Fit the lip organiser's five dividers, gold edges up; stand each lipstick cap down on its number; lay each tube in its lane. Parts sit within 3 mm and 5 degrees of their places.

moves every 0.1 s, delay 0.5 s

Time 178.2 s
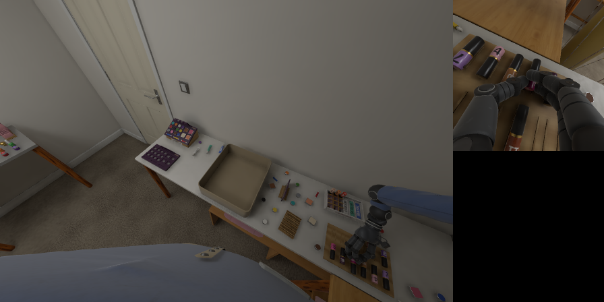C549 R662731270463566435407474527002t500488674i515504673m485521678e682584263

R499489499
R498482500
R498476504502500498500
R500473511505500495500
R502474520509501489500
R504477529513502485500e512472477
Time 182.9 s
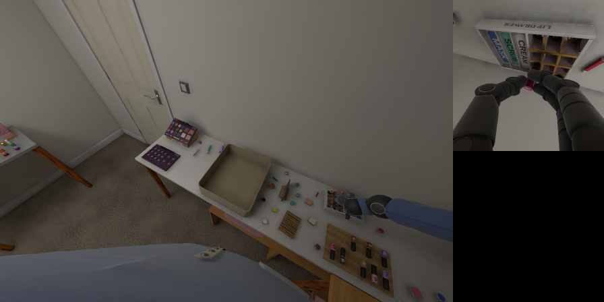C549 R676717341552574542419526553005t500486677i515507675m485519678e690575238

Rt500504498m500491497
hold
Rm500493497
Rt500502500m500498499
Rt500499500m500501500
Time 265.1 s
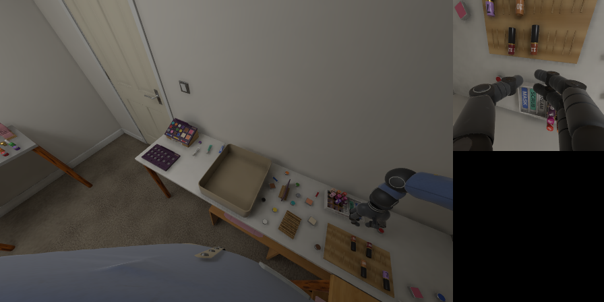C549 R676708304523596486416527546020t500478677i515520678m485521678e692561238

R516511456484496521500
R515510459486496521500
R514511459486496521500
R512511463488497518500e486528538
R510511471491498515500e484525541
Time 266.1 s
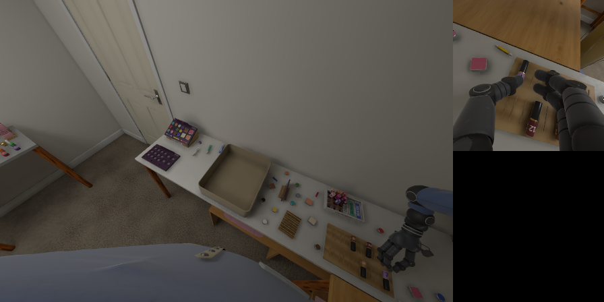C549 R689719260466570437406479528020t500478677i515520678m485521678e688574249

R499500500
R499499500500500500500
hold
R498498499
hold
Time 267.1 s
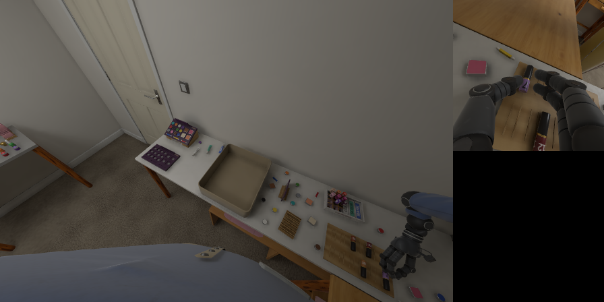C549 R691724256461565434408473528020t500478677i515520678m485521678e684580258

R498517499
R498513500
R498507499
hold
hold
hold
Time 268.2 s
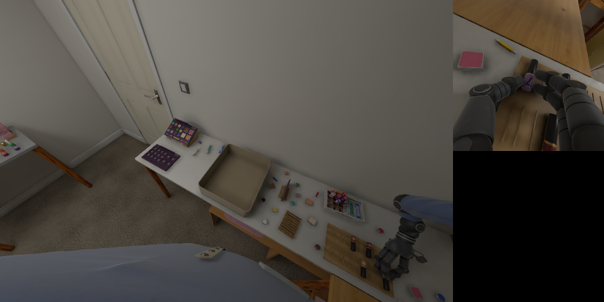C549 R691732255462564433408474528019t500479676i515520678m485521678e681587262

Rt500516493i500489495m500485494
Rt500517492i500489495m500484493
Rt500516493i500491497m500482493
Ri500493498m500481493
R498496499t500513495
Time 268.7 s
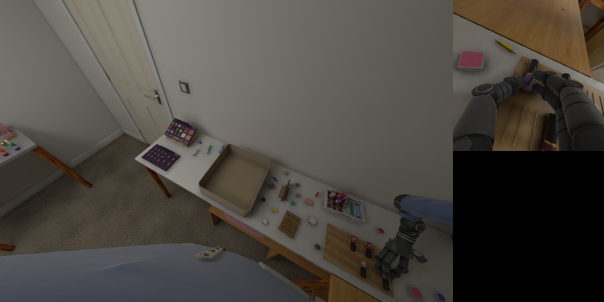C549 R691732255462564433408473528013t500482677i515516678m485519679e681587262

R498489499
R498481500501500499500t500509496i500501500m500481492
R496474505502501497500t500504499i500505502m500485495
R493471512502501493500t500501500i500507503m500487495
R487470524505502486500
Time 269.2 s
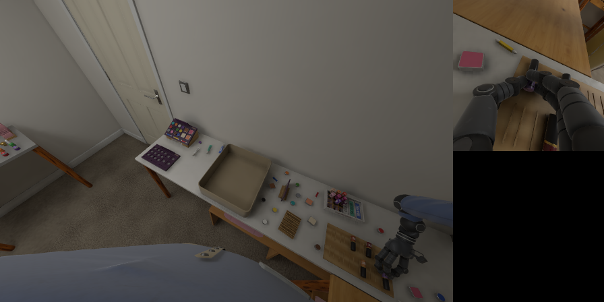C549 R691732255462564433408473528003t500487674i515504673m485520679e681587262

R481472536508504480500t500504498
R478473544510505477500m500490497e510469479
R478475546511506477500t500507497i500499500m500490497e506474487
R478477546513506478500
R479479545514506478500
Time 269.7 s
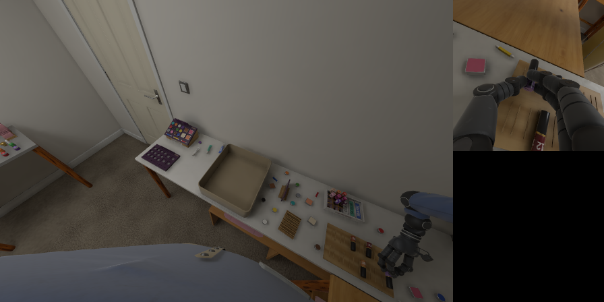C549 R690723258465567435407478528006t500485676i515507675m485519679e686578255

R478481544515507479500t500507497m500488496
R478482544515508479500t500506498m500489496
R478484544516508480500t500508497i500499499m500488496e498494512
R478485545517507480500t500510496i500498499m500486495e496495520
R479486544518507482500t500512495i500496498m500485494e495496522
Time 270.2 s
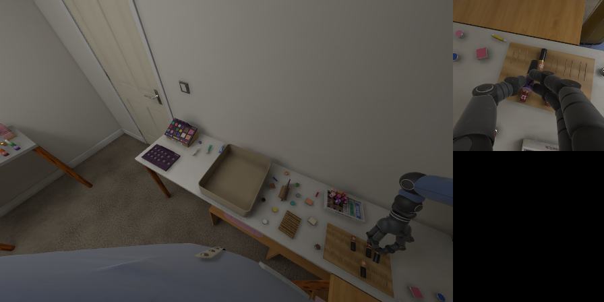C549 R681711280491587451406510534007t500484676i515509676m485518678e691561244

R477488544519507482500t500514494i500496498m500483493
R478490543520507483500t500515494i500495498m500481493
R478493543521507484500m500480492
R479495543522506485500t500515494i500497499
R480498541521505486500t500514494
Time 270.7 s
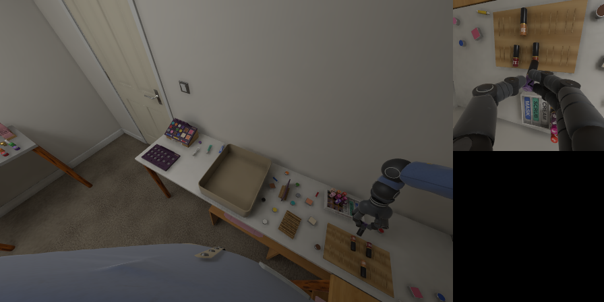C549 R672702304521594475420532551006t500484676i515508675m485518678e691557248

R483501535518504488500t500512495i500499500m500481493e481514540
R486505527515503491500t500511496i500501501m500482494
R491510515510502494500t500510496i500502501m500483494
R495514506505501497500t500509497i500503501m500484494
R498516501t500505498i500505502m500486495
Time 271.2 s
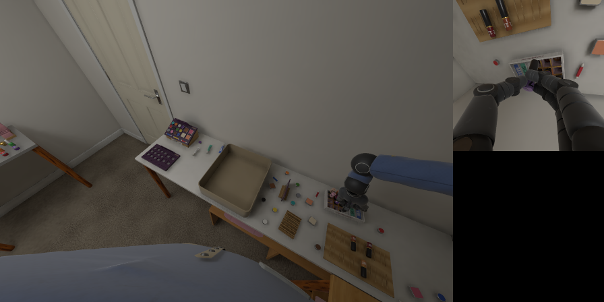C549 R663698328548588503438531572002t500486675i515503673m485519679e685559265

R499516500t500501500i500507503m500490496
R499515499t500499500i500507503m500491497
R498512499m500490497e498507501
R498506499t500502499
Rt500506498m500492497
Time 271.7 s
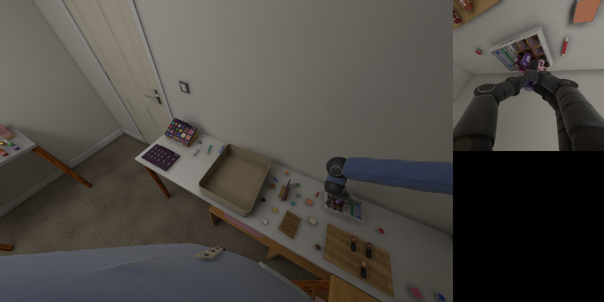C549 R658702341560578519446522581003t500486676i515504674m485519679e678566280

Rt500507497i500499499m500492497
hold
hold
Rt500507498i500499500m500490497
Ri500499500m500489496
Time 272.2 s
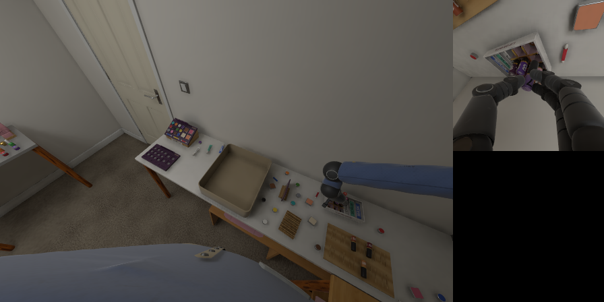C549 R657709341560578519446522581010t500482677i515511677m485517679e676570282

Rt500508498
R498498499501500499500t500507498
Rt500506498m500490496
Rt500505498i500501500
R499500500t500504498m500491496
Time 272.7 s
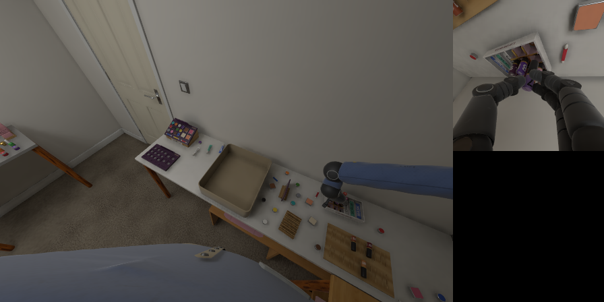C549 R658709341560578519446522581008t500483676i515510676m485517679e677570282

R499506499499500500500i500502501m500491497
R498513499m500492497
R498518499t500506498i500500501m500491497
R498519499i500499500
R499514499
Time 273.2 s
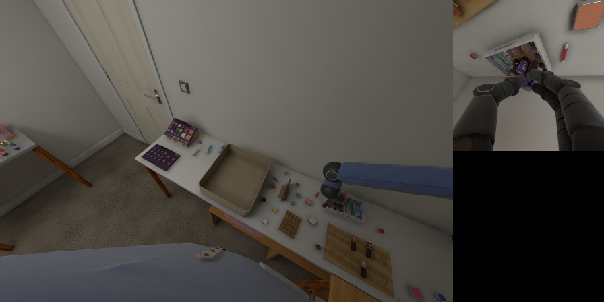C549 R658709341560577520446521581008t500484677i515510676m485518679e677570282

R499508499i500499499e498505500
R498503500500499500500e499500501
R498502499t500505498
Ri500501500
hold
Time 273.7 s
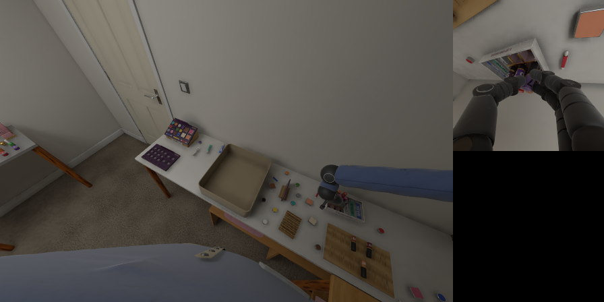C549 R657717341561577519446522581009t500483677i515511677m485518679e675575283

Rt500506498
hold
Rt500505498m500493497
Rt500501499m500497499
Rt500499500i500501500m500501500
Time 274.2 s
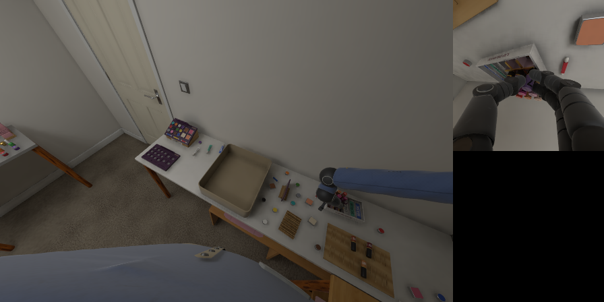C549 R657720341560577519445522581008t500483677i515510676m485518679e674577284

Rt500498500i500502500m500502500
Rt500497500i500504500m500503500
Rt500496500i500504500m500503500
Rt500497500i500504500
Ri500505501m500500499
hold
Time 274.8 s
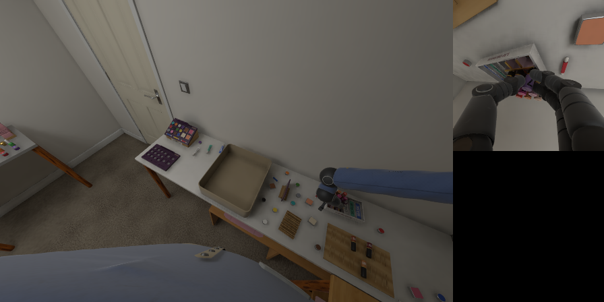C549 R657720341560577520445522581011t500482677i515511676m485519679e674577284

Ri500504501
hold
R499493500i500502501
R499488500
R498482499
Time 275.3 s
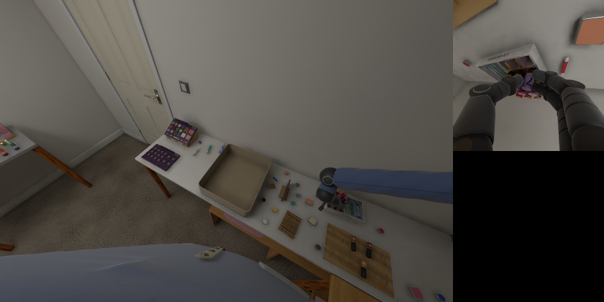C549 R657720341560577520445522581018t500478677i515517677m485521678e674577284

R498481498
R499485499
R499492499
hold
R498498500
hold
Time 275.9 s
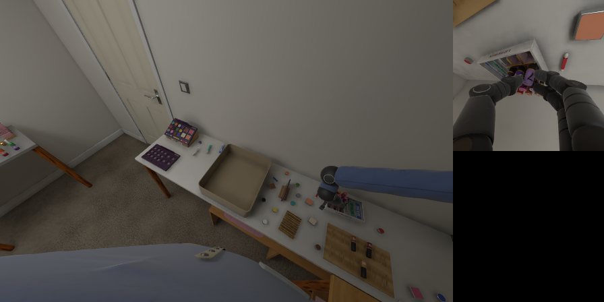C549 R657716341560577520445522581020t500478677i515520678m485521678e675575283

hold
hold
R503487498e504492494
R508478496e509484488
R513479495
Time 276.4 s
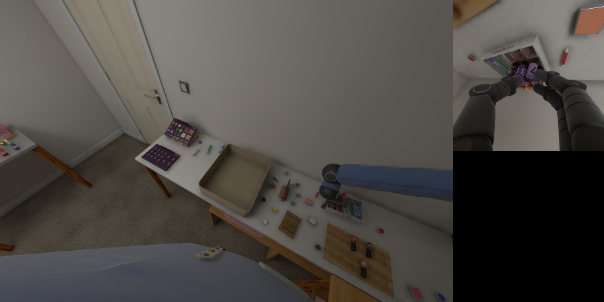C549 R658713341560577520445522581020t500478677i515521678m485521678e676573282

R514489493
R509497495
R503502498
R500505500
R499505500
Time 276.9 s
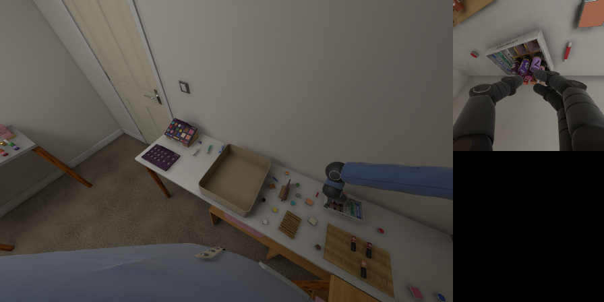C549 R660708340560577520445522581020t500478677i515521678m485521678e678569280

hold
hold
hold
R498502499
R498504499
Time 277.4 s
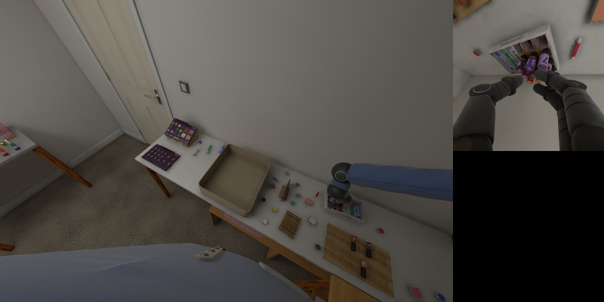C549 R664708339560577520445522581020t500478677i515521678m485521678e680568276

R498504500
R498502501
hold
hold
Ri500502501
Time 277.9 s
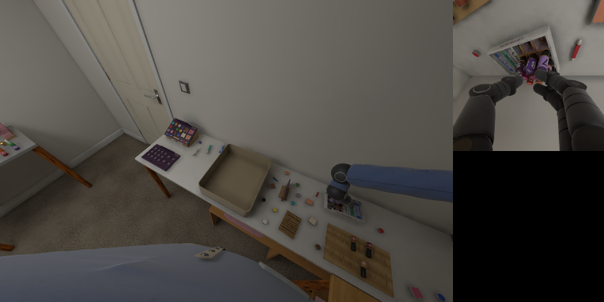C549 R664710339560577520445522581020t500478677i515521678m485521678e680569276

hold
Ri500503501
hold
R498500499
Ri500504502
hold
R499500499i500505502
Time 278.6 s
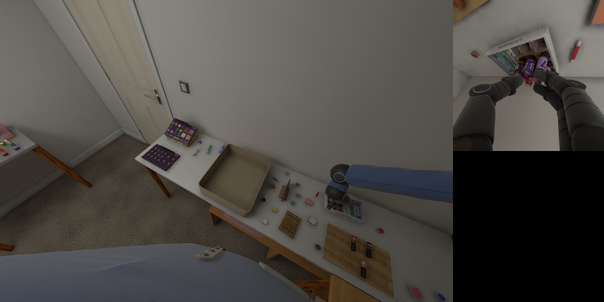C549 R664711340560577520445522581019t500478677i515519677m485521678e680570276

Ri500506502
hold
R498500498
Ri500507502
R497500497
R497500496
R497500495i500507503
R497500495i500507503
hold
R498500497
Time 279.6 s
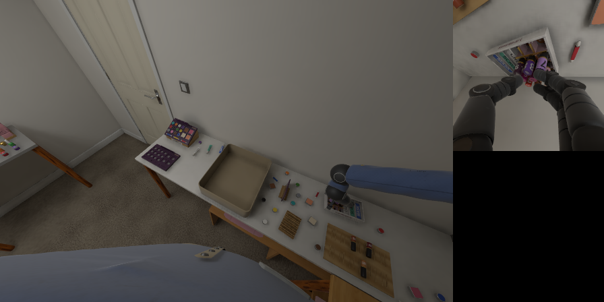C549 R663711340560577520445522581019t500478677i515519677m485521678e680570276

Ri500506502
hold
R499500497
R500498497
R500497497
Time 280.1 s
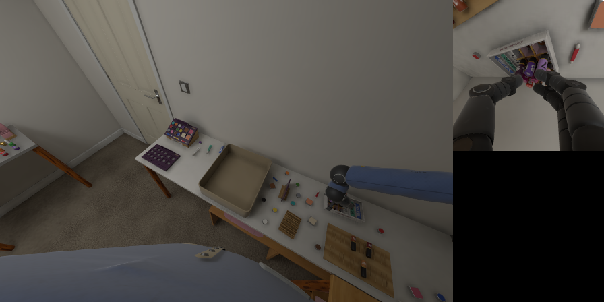C549 R663710338560577520445522581020t500478677i515521678m485521678e680570276

R499495499i500504501e499497501
R498494500i500502500
R498492501i500498499
R498492501i500496499
R496493502i500495499
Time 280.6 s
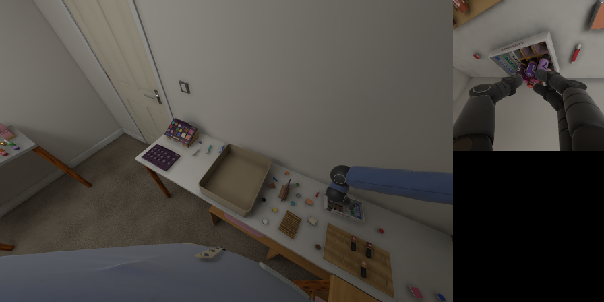C549 R663710337560577520445522581021t500478677i515522679m485521678e680570275

R490496505
R485499508
R486504508
R489509506
R494511502
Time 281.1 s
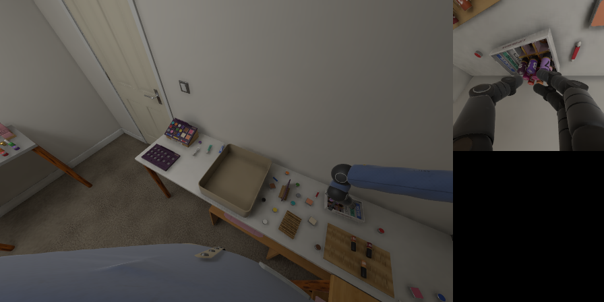C549 R663708337560577520445522581022t500478677i515524679m485521678e680568275

R497511500e496506504
R499506499
hold
hold
hold
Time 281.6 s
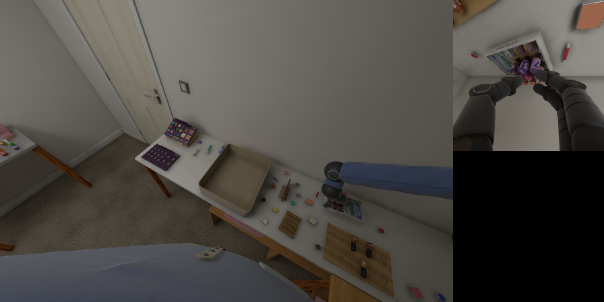C549 R658709341560577519445522581020t500478677i515521679m485521678e677571281

hold
hold
hold
R501490493499500501500t500497500i500502499m500502500
R505483485497499504500
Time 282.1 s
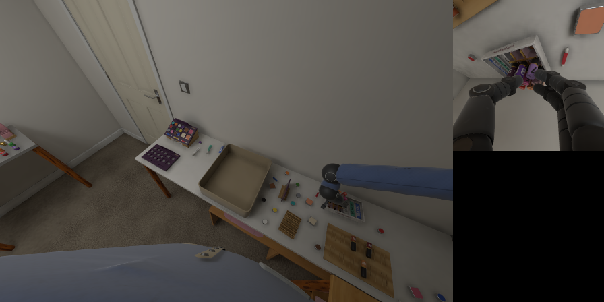C549 R657713341560577520445522581020t500478677i515521679m485521678e676572283

R512484473494496507500t500498500i500502500
R517490462492494510500
R520496456492494512500
R521501454492493513500e527483421
R522505452492492514500e520486421
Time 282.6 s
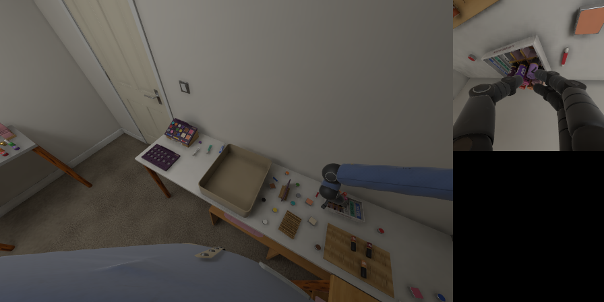C549 R658712340560578519445522581021t500478677i515521678m485521678e677571281

R523509450491492515500e516490422
R524512449492491516500e510498420
R524514448492491516500e505508422
R524515449493491516500e501509432
R524516449494492515500
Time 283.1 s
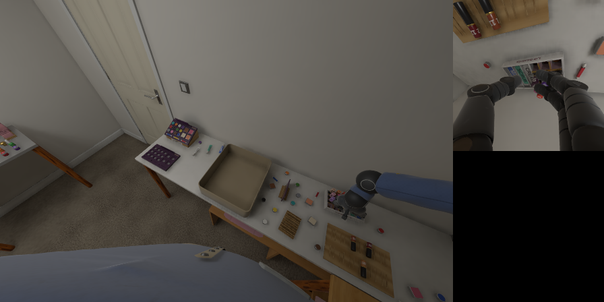C549 R666708322544589514434522572025t500476677i515523678m485523678e690562251

R520515458495493513500
R515515468496494510500
R509513480498496506500
R504511489499498503500
R501507496
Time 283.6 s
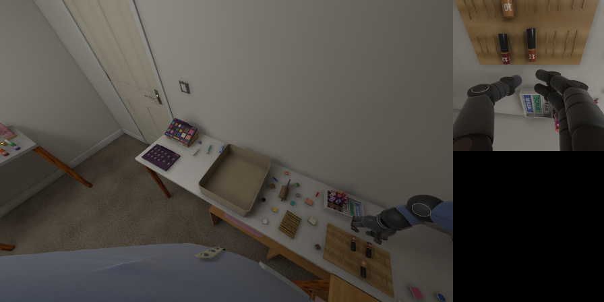C549 R677716296517598505419511558025t500476677i515523678m485523678e694561213

hold
hold
R498498499500500500500
hold
hold
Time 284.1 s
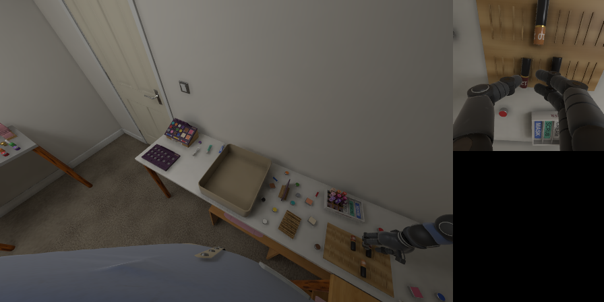C549 R684724282501600500414500550025t500476677i515523678m485523678e693562203

hold
R500500499500502500500
R501502498500504500500
R502507497500506500500
R502511497500505500500
R501513498500503500500
R499511499
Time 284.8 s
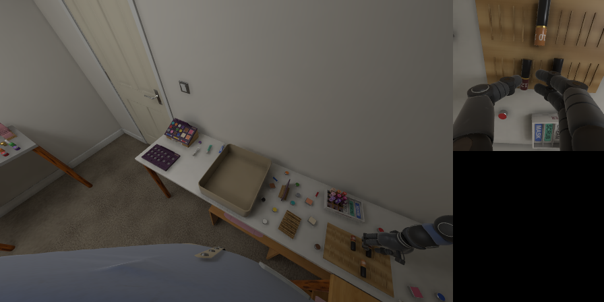C549 R684725281500600500414500550025t500476677i515523678m485523678e693562203

R498507499
R499503500
hold
hold
hold
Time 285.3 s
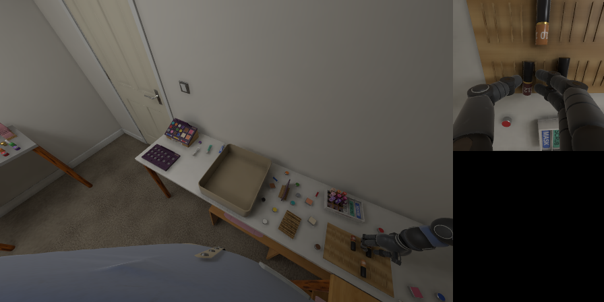C549 R685730280500600500418500557025t500476677i515523678m485523678e693564205

Rt500505500i500495500m500495500
hold
Rt500505500i500494500m500495500
Rt500501500i500499500m500499500
Rt500503499i500497499m500497499
Rt500506497i500495498m500495498
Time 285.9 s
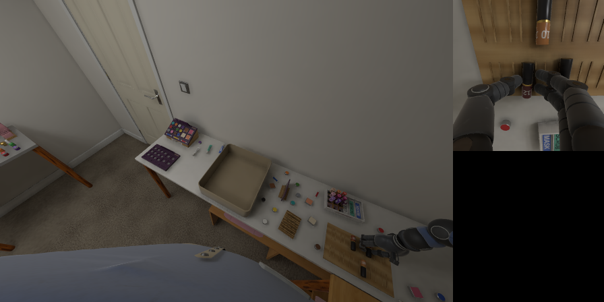C549 R685732280500600500417500556025t500476677i515523678m485523678e693565207

Rt500508496i500494497m500493497
Rt500508497
Ri500493498
Rm500494498
hold
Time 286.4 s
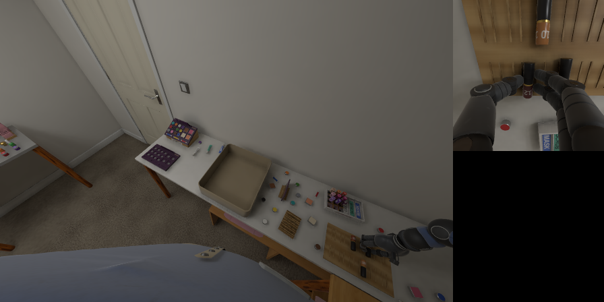C549 R685732280500600500417500556018t500479677i515519679m485520679e693565207

Ri500494498
R499494499
R499487499
R497481496
R495478491
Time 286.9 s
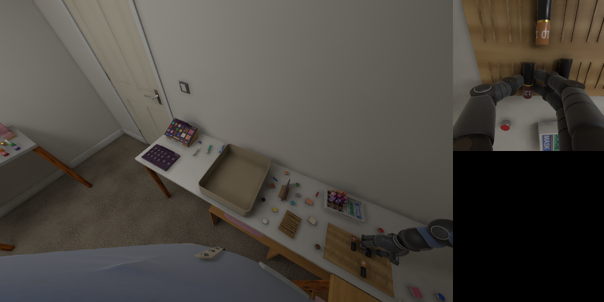C549 R685732280500600500417500556016t500480676i515518678m485519678e693565207

R490480477500498500500
R485485462500497500500
R482491453500496500500
R482495453500496500500
R484500461500497500500
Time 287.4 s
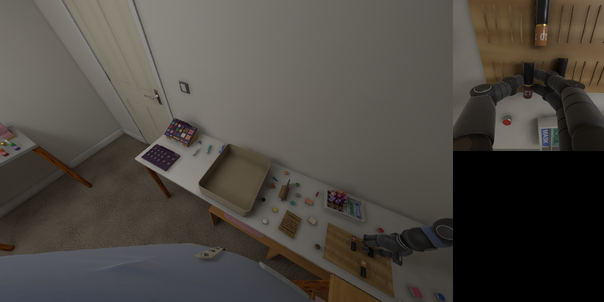C549 R684727279500600500417500556016t500480676i515518678m485519678e693563203

R488504473500498500500
R493509484
R497513493
R498515497
R499513499
